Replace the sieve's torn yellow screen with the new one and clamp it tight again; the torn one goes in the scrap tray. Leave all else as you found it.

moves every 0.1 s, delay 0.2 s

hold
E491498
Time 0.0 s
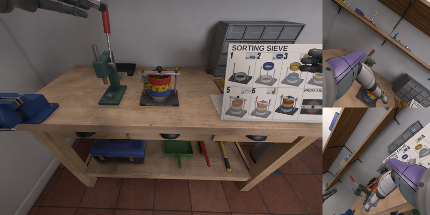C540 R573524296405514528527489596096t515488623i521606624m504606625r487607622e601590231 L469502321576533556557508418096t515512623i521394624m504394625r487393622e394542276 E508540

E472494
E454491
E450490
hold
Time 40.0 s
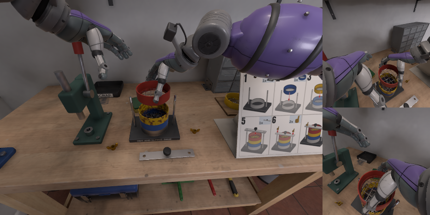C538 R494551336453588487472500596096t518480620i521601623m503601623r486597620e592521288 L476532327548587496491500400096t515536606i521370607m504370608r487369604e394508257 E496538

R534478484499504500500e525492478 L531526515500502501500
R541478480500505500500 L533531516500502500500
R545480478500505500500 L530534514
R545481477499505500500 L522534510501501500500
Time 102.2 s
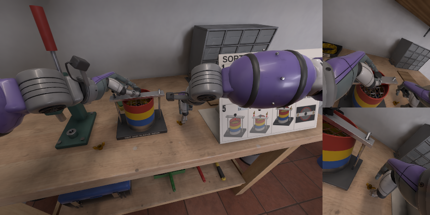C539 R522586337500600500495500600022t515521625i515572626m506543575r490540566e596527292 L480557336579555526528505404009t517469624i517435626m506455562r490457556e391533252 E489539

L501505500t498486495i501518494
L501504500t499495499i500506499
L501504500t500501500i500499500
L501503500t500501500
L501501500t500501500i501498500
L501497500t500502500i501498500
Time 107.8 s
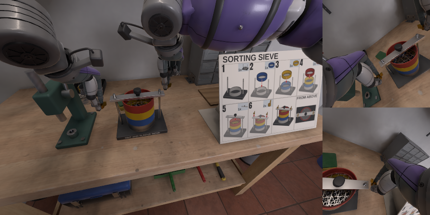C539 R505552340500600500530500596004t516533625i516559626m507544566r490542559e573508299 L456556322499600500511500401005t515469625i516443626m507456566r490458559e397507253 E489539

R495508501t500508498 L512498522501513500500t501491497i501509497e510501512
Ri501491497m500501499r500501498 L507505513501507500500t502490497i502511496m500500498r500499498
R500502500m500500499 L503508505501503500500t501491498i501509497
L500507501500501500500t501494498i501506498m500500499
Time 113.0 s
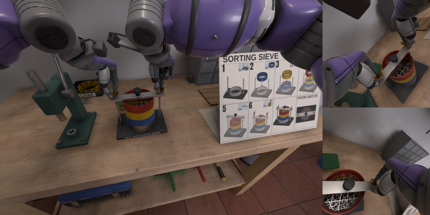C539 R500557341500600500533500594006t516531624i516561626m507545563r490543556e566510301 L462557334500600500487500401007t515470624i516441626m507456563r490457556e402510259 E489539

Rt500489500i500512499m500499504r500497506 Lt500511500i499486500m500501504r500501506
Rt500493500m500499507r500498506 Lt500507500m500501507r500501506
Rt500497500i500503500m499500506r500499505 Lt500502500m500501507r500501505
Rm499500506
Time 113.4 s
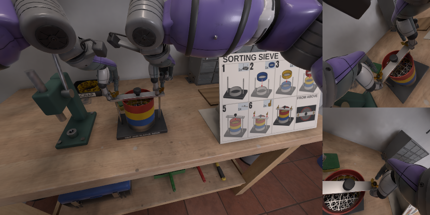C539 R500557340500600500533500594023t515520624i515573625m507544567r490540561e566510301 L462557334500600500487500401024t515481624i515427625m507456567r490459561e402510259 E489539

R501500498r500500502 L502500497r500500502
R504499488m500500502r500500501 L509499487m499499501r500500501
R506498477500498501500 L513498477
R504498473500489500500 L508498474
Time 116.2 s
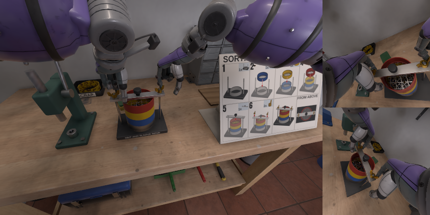C539 R508557339500600500421500561027t515519624i516577626m506544574r490540566e594522293 L470557330500600499558500418027t515482624i514423626m506456574r490460566e420501269 E489539

R484500485i500497499 L482500492499482500500i499503499
R478500496i501497500 L480500505499482500500i499501499
R479500507e481494511 L484501516499482500500i499499500
R486501517i501500501 L495502524499483500500i499497500
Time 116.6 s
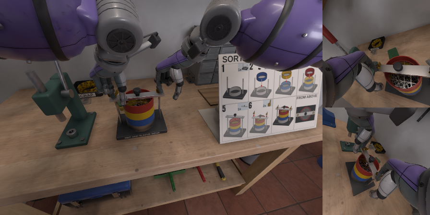C539 R506557332500600500421500562026t515519624i514575624m506543574r490540566e595522292 L467557325500600501578500438025t515482624i516428625m506456574r490460566e422499270 E489539

R497501521 L507502525500485500500
R510501518i500502501 L518500516500491501500i499498500
R518500512 L522500505i500499500e524498508
R521500501 L519500492
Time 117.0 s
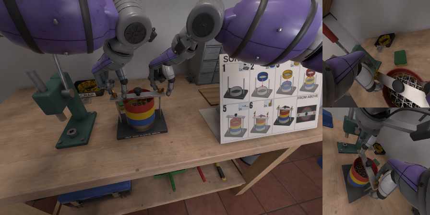C539 R502557337500600500421501561025t515519624i516573625m506543574r490540566e590521295 L466557332501600499590499456026t515482624i515425625m506456574r490460566e430501274 E489539

R518500490i499500500 L513500484501500500500
R510500482 L502500479
R499500479 L490500480i499503500
R488500483 L480500489
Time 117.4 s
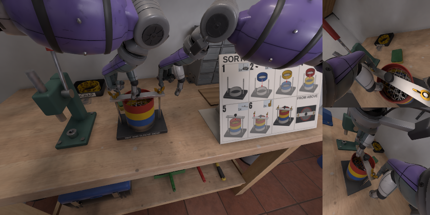C539 R509557339500600500421500561027t515519624i515577626m506544574r490540566e595522292 L473557331500600500591500458027t515482624i516422625m506456574r490460566e436501276 E489539

R480500489i501498499 L477500500i499500500
R478500501 L481501511
R481501511i501500500 L490501519i499498500
R492501520 L503501521i499498500
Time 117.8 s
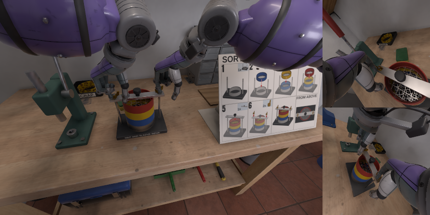C539 R506557333500600500421500562025t515519624i514574625m506543574r490540566e594522293 L467557327500600500591500458025t515482624i515427625m506456574r490460566e429500274 E489539

R504501521i500502500 L512501518
R514500515e505501497 L511500510i500498500
R518500509i499502500e511500493 Le506498501
R512500503
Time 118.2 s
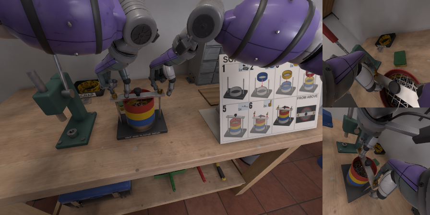C539 R503557339500600499421500561025t515519624i516574625m506543574r490540566e589522296 L468557335500600500591500459027t515482624i514424625m506456574r490460566e432502276 E489539

R505499501 Li501502500
R501501500
hold
R501500499 L502500499i500502500
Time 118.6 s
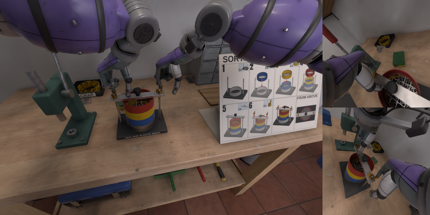C539 R507557341500600500421500561027t515519624i515577625m506544574r490540566e592522294 L468557335500600500591500459027t515482624i515423625m506456574r490460566e434501276 E489539

R506500495i500498500 L509500497i500503500
R510500490 L515500494
R508500485 L515501488
R503500484500499500500i500497500 L509501484i500503500
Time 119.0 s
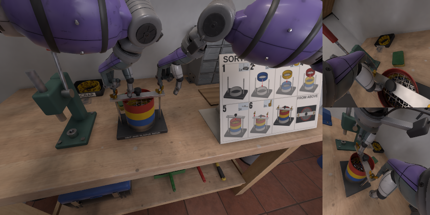C539 R508557340500600500421500561027t515519624i515577625m506544574r490540566e593522293 L470557334500600500591500459027t515482624i515423625m506456574r490460566e435501276 E489539

R497500486i500496500 L501500485i500504500
R495500488 L498500487
R501500487 L504500488
R503501485i502496500 L507500486
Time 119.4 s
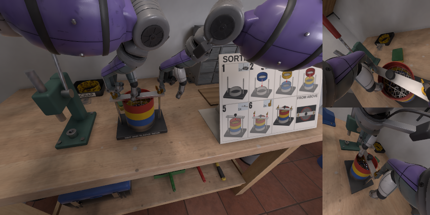C539 R509557334500600500421500561026t515519624i514576625m506543574r490540566e597522291 L473557329500600500591500458026t515482624i516425626m506456574r490460566e435501276 E489539

R489501485i502496500 L493500484e489495493
R472501492 L475501487i499500499e476495488
R466500507i501500500 L464501501i499498500
R473500521i500502500 L468500515
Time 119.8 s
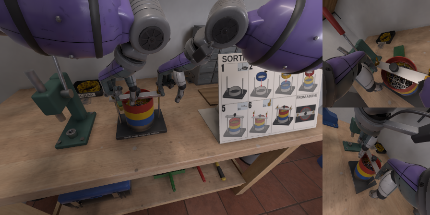C539 R506558329500600500420500561025t515519624i515573625m506543574r490540566e597522291 L472557323499600500591501458025t515482624i515427626m506456574r490460566e432499275 E489539

R491501530i499502500 L484500526i500498500
R505500530e493501504 L499500529
R507500518e500500500 L504500519500500500500
R503500506e502500499 L501500507
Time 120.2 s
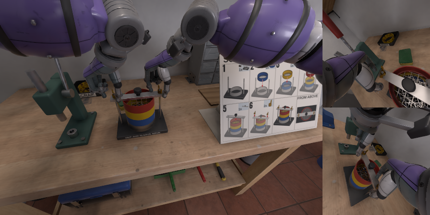C539 R499558338500600500420501561025t515519624i515574625m506544574r490540566e588521297 L462558330500600500591500459026t515482624i515425625m506456574r490460566e426501272 E489539

Re500500500
hold
R500500500
hold
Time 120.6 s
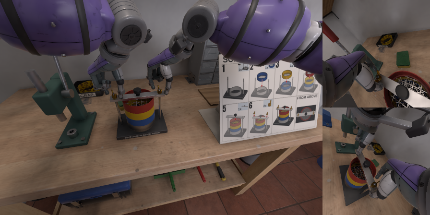C539 R500558341500600500420500561026t515519624i515575625m506544574r490540566e587521297 L462558333500600500591500459026t515482624i515425625m506456574r490460566e428502274 E489539

Ri500499500
R500499500t500506500i500494500 L501499500500499500500t500494500i500505500
R500498500t500511500i500490500 L501498500500496500500t500489500i500511500
R500498500500501500500t500504499i500496499m500500499 L501498500500495500500t500497500i500503500
R500498500t499500500i500498500m500500501 Lt501493499i501507499m500500498r500500498
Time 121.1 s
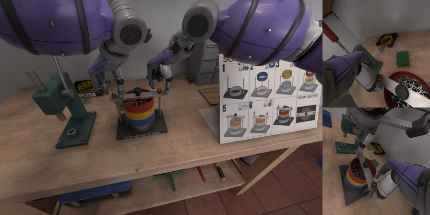C539 R500557341500600500420500561024t515520624i515573625m506543574r490540566e587521297 L463557333500600500591500459025t515481624i515426625m506456574r490460566e428502274 E489539

Rt500503500i500497500m500500501 L500500500500498500500t500498500i500503500m500500501r500500501
Rt500502501 Lr500500501
Rt500504500 L501500500500501500500t499498501i499502501
Ri500497499m500500499 L501500499500505500500t500497499i500503499m501500500r500500499
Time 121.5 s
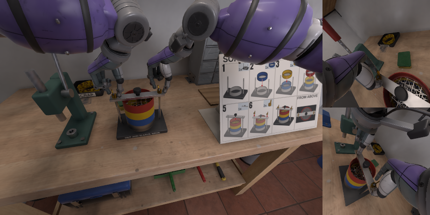C539 R500557341500600500421500561015t515525624i515567625m506543575r490540566e587521297 L463557333500600500593500464012t516472624i516434625m506456573r490460565e430502275 E489539

Rt501507498i501493498m500500498r500500498 L500500499500511500500t500499500i500501500r500501500
Rt500501500i500499500m500500499r500500501 L499499500500519500500r500501500e485496491
Rt500504499i500496499m500500499r500500499 L499499500500526500500i500501500
Rt500506499i500495499m500500497r500500497 L500500500500531500500t500495499i501506498m499500499r500499499
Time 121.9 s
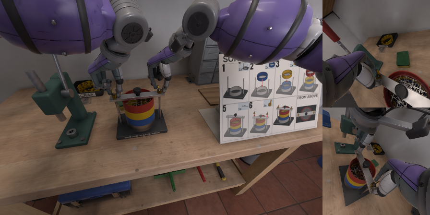C539 R500557341500600500421500561008t515530624i516562625m506543574r490540565e587521297 L463557333500600500590500457009t515470624i515436625m507456574r490460566e428502274 E489539

R500500500500501500500t500499501i499503501m500500501r500500501 L500500500500533500500t500491498i501509498m499500497r500500497
R500500500500503500500t500497501r500500502 L500500500500534499500t499493498i501507498e472504484
R500500500500509500500i499506501 L500499500500534499500t499495499m500500497r500500497
R500500500500517500500i500502500 L500499500501534499500t498498500i500503500m500500497r500500497
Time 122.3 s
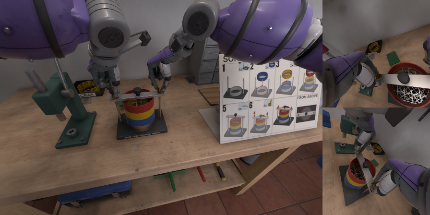C539 R500557340500600500421500562004t514532624i516559624m506543572r490540564e587521297 L463557333500600500565500424007t517469624i515437625m506456573r490460565e418502269 E489539

R500500500500525500500 L500500500501534500500t498499500m500500497
R500500499500530500500t501500500 L500500500500533500500i500502500r500499498e479511487
R500500499500533500500 L500500500500533500500t498499500i500501499r500499500
R500500500500535500500t503501500i499499500 L500500500500533499500t497500500m500500501r500499501
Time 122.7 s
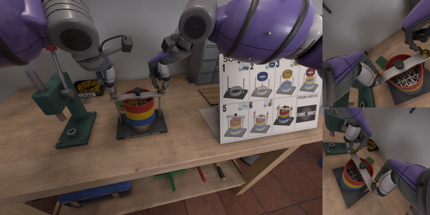C539 R500557341500600500437500578010t514529624i515565625m506543574r490540566e586519297 L463557333500600500521500402006t517468624i515437626m506456569r490460561e407506262 E489539

R500500500500536500500 L499500500500533499500i500501499m500500502r500500502
R500500500500536499500t504501500e473485506 L499500501500533500500t496501500r500500502
R500500500500536499500t505501500i499498500 L499500501500531500500m500500502r500500502
R500500500500535499500t506501500 L499500501500526500500e498510502
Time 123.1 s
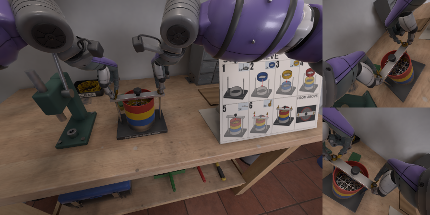C539 R500557341499600500481500598011t512529624i515565626m506543574r490540566e579514299 L463557333500600500474500403007t520468624i515436625m506456569r490459561e400512258 E489539

R500500500500534500500 L500500501500517500500i500501500m500500502r500500501
R500501499500534500500t507502500i499498499
R500501499500534500500t508502500e467485500 L500500500r500500501
R499501500500533499500t508503500e466477495
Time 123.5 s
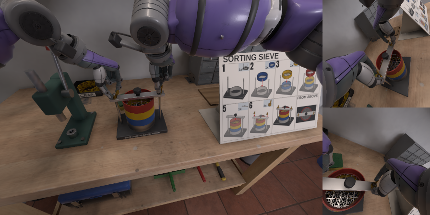C539 R500557341500600500531500595011t512528624i515565626m506543574r490540566e567510301 L462557333500600500442500418008t523469624i515436625m506456571r490459563e399516258 E489539

R499500500500533499500t509502500e465479494 Lm500500501
R499500501499534500500t510503500e464482493
R499500501500531500500i499497499e468488494
R499500501500526500500t512503499
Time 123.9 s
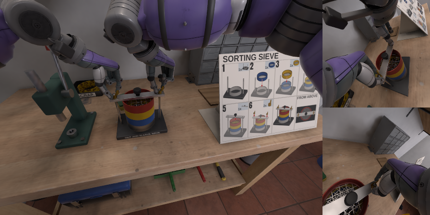C539 R500557341500600500571500571011t511528624i515565626m506543574r490540566e553503300 L462557333500600500441500419008t524469624i515436626m506456572r490459564e399516259 E489539

R499500501500518500500t514504499
Rt515504499
Rt516505499
Rt517505499
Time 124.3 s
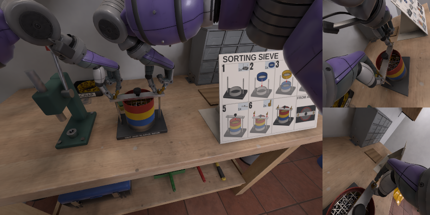C539 R500557341500600500590500543011t510528624i515565625m506543574r490540566e544501299 L462557333500600500442500419008t524469624i515436626m506456573r490459564e399516259 E489539

Rt518505499
L500500500500503500500
Rt519505499 L500500500500506500500
Rt519506499 L501499500500506500500
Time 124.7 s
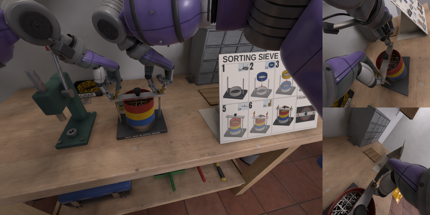C539 R500557341501600500592499540011t510528624i515565625m506543574r490540566e543501299 L462557334500600500442500419008t524469624i515436626m506456573r490459564e399516259 E489539

Rt520506499i498496499
Rt520506499
Rt521506499
Rt521506498
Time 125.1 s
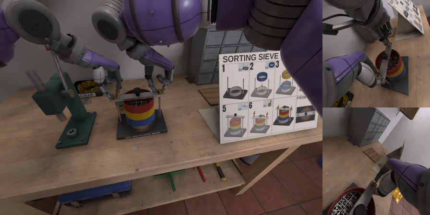C539 R500557341501600500592499540011t512529624i515565625m506543574r490540566e543501299 L462557334500600500438500422008t524469624i515435626m506456573r490459564e399517259 E489539

Rt521506498 Lt492501500
R499500502500497501500t521500498i498502500 Lt492504500i500499500r500501501
R499500502500489501500t522493498i498509500 Lt491512501i500490501m500500501
R499497502500482501500t522485498i498517499 L501499500500497499500t490521501i500482500r500500501
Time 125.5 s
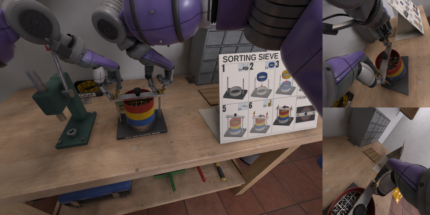C539 R500557341501600500592499540010t513529625i515565625m506543574r490540566e543501299 L462557334500600500438500422008t524469624i515435626m506456573r490459564e399517259 E489539

R499493502500479501500t521478498i497524499 L501499500500489499500t491523501i500480500r500500501
R500488501500481501500t506483498i500515499 L500497500500482500500t492520499i501485499
R501483498500484501500t489491501i502505500e516488493 L500494499500479500500t498508499i500495499
R504479496502488504500t484499502i502499501e522486491 L501488498500480500500t500501500e504483497
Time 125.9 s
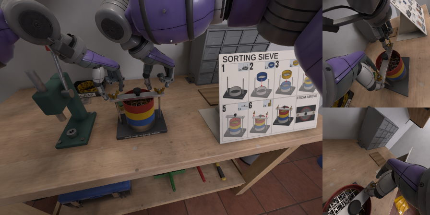C539 R500556341500600500581500559032t534515623i513581625m506543574r490540566e549499298 L462557333500600500443500418033t516486625i515419626m506456574r490460566e399516259 E489539

R509478493503490508500t486502502i501498501 L500484497500485499500e504482496
R515479490505488514500t492502501 L497481491500489496500e497488490
R520484486507484519500t495501500e568511489 L493483482500492493500t500499500
R523486483509482523500e580532489 L489485472500491488500
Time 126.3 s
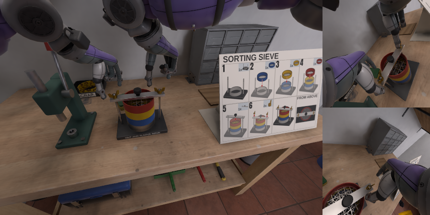C539 R502547340494600502567502574043t520507624i515586625m506543574r490540566e559494295 L463552333501600500468501405042t515493625i515414625m506456574r490460566e400510257 E489539

R525487482509480526500e583544482 L485489465501488482500
R526488482510479527500 L483491465501486477500
R526489482510479527500 L482491469501485475500
R525490483509479526500 L483488475500483473500
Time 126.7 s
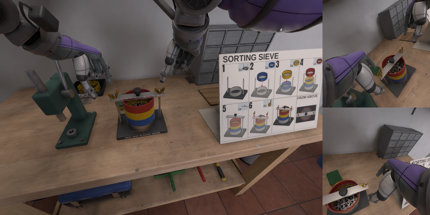C539 R509541333462592508544510589042t515508624i515586626m506543574r490540566e589504289 L459546322518598502482506402041t515492625i515414625m506456574r490460566e391511245 E489539

R523491485509480524500 L484486482500482471500
R521492487508482522500 L485484485500482471500
R517493489506486518500 L486485487501484472500
R511495493504491512500 L488487488501485475500
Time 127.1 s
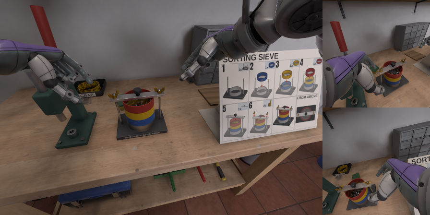C539 R518536326430571504512507599042t515508624i515586626m506543574r490540566e616522271 L453540312552584513510509401041t515492625i515415625m506456574r490460566e381520226 E489539

R505498498 L490489490501488480500
L494493494500492487500
L497497498500497494500
L500500500
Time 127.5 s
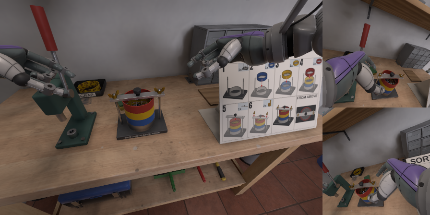C539 R523533322418557497498501600042t515508624i515586626m506543574r490540566e623529259 L449534307574561528533503406041t515492625i515415625m506456574r490460566e379527212 E489539

hold
hold
hold
hold
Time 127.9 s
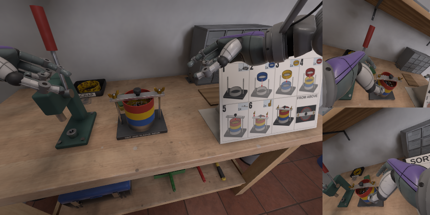C539 R523533323418557497498502600042t515508624i515586626m506543574r490540566e623529259 L449533307577557530536501407041t515492625i515415625m506456574r490460566e378528210 E489539

hold
hold
hold
hold
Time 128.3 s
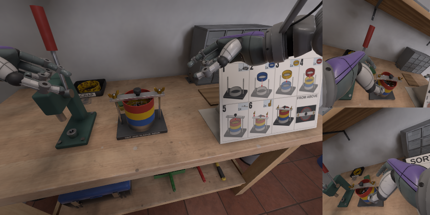C539 R523533323418557497498502600042t515508624i515586626m506543574r490540566e623529259 L449533307576557530536501407041t515492625i515415625m506456574r490460566e379528210 E489539

hold
hold
hold
hold
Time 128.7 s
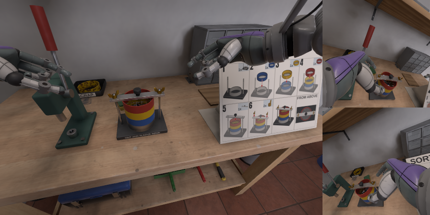C539 R523533323418557497498502600042t515508624i515586626m506543574r490540566e623529259 L449533307576557530536501407041t515492625i515415625m506456574r490460566e379528210 E489539

done
